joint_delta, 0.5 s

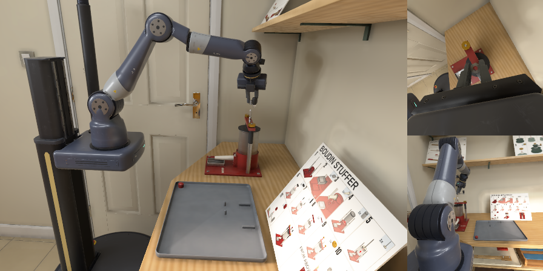R joints 0 44 54 29 75 98, 651 104 322, 14 47 -87, 97 -25 2, 21. Torso joints 555. Base. Camera 507 -1006 546, -5 94 -33, 100 6 2

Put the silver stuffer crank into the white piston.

R492506515511477517479 B500500500
